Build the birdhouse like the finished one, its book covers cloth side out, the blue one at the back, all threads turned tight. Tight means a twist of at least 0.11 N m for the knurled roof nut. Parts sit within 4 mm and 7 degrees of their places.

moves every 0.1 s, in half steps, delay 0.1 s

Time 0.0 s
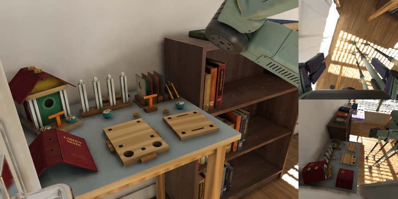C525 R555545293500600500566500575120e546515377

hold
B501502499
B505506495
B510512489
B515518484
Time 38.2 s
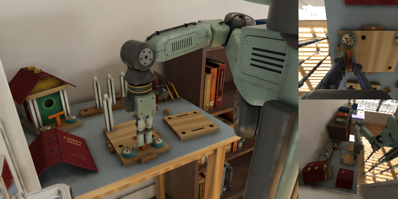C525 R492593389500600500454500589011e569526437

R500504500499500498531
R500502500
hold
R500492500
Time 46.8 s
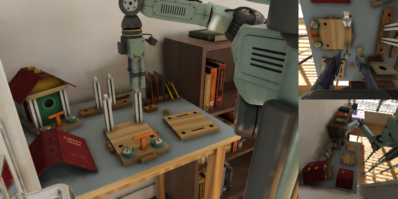C525 R484560434500600500453500589042e570520435

R436484582e429498506
R431498591e420504505
R431502591e415508502
R428504591501502502500e408510497
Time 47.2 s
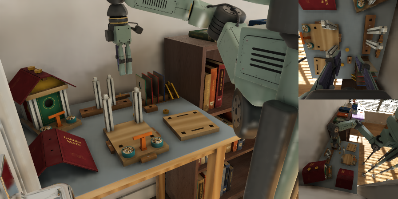C525 R470556451500600499453501588042e553521436

R429510590e404512493
R443530572e424518494
R462548551e455524499
R479560528
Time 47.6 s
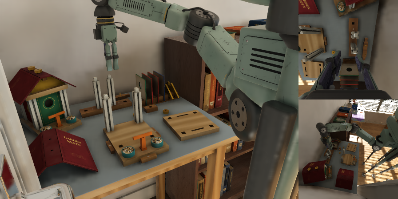C525 R458558466500600498454502589042e539523435

R493564511
R500562503
R500554500
R500540497
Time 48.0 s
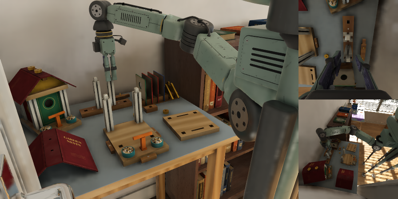C525 R456571470500600499454501589043e537530437

R500524500
R501510502
R500504500
hold
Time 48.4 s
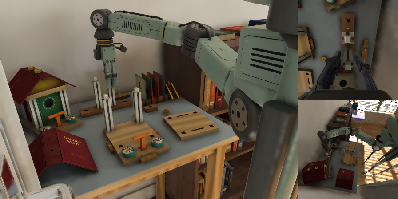C525 R456577470500600500454500589042e539533438

R500500500
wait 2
R500500500500502500460
R500500500500504500460
R500500500500502500460
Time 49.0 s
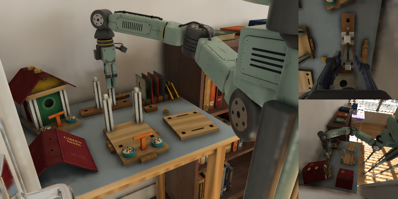C525 R456577470500600500455500590037e539533438

R500500500500500500463
Re499490498
hold
hold
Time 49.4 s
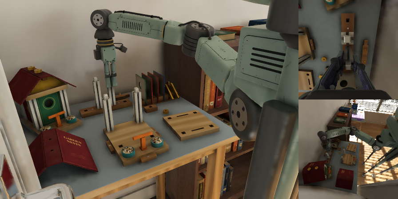C525 R456577470500600500455500590024e539532438

R500498500
R500482500
R500462497
R504438483
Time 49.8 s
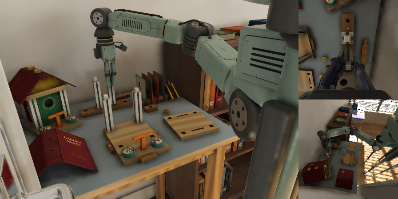C525 R456573469500600500455500590023e538530437

R510420465
R516416439e522456489
R521420414e532450488
R524428403e534454487
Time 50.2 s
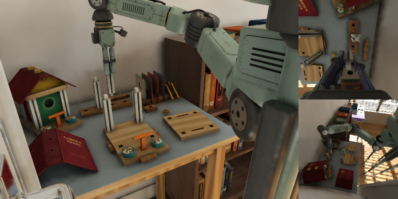C525 R459556457499600501455499590023e543521435

R526428398e529456485
R525430400e523458483
R524428395499498498500e518458482
R527438393e516460481
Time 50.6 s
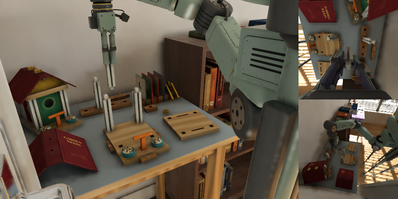C525 R463543439499600501455499589023e548514433

R527454387e518466482
R528490389e521480490
R527528393e521496500
R521570408497498500500e521514509
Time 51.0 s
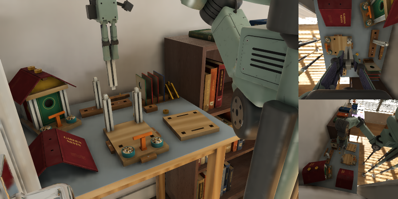C525 R469537416500600501455499589023e552507429

R518596426e508544525
R515610434e496566535
R513606441
R511592451
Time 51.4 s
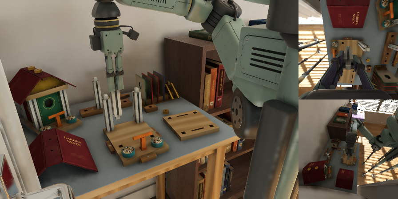C525 R473559399500600501454499589023e554517435

R508572464
R506548479
R503530492e500508503
R500514497e501502502
